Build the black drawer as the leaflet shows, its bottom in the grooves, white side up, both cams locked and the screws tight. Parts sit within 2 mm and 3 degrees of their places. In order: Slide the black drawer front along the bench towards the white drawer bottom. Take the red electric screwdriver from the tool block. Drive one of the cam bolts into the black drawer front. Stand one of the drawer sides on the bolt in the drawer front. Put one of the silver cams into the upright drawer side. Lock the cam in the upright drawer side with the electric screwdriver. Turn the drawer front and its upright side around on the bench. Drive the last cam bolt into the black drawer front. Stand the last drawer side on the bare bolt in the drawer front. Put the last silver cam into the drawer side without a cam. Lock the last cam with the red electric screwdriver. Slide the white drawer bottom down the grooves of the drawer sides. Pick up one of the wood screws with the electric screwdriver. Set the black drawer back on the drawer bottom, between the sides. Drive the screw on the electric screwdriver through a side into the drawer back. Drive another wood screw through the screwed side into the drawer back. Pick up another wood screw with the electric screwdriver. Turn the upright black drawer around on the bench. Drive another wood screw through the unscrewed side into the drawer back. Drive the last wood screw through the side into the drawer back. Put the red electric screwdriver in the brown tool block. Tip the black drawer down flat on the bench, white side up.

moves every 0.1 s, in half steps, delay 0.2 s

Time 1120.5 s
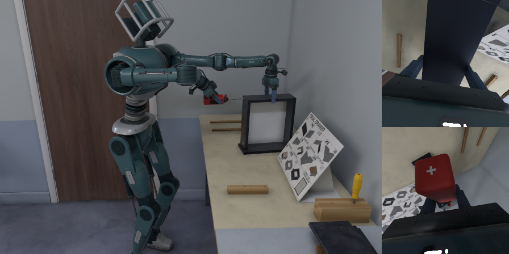C521 R536625693564569534486467593042e492569602 L604625700503600501515501401094e538582737

hold
hold
hold
R517498500
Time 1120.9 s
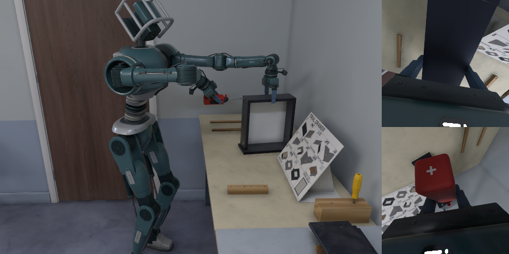C521 R536625693564569534486467593042e492569602 L604625700503600501515501401094e538582737

R519498499
hold
R519496499
hold
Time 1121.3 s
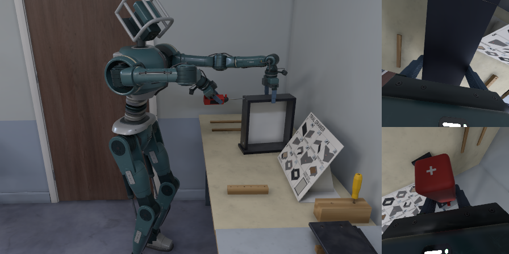C521 R536626693564569534486467593042e492569602 L604625700503600501515501401094e538582737

R520496501
hold
hold
hold
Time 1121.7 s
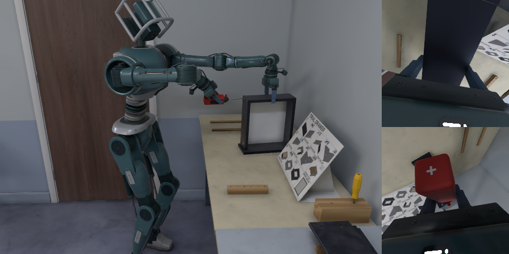C521 R536625693564569534486467593042e492569602 L604625700503600501515501401094e538582737

hold
R520498501
hold
R522496499
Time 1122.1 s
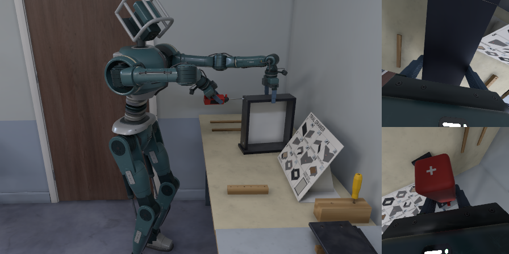C521 R537625693564569534486467593042e492569602 L604625700503600501515501401094e538582737

hold
hold
hold
hold
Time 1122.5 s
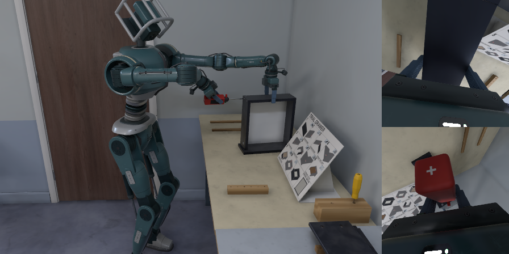C521 R537625693564569534486467593042e492569602 L604625700503600501515501401094e538582737

hold
R522498499
hold
hold
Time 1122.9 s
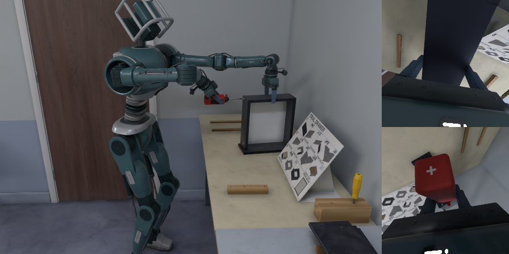C521 R537625693564569534486467593042e492569602 L604625700503600501515501401094e538582737

R522496499
hold
R523496501
hold
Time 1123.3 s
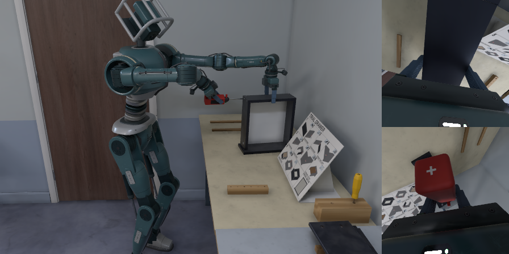C521 R537625693564569534486467593042e492569602 L604625700503600501515501401094e538582737

hold
hold
R522498499
R523498501
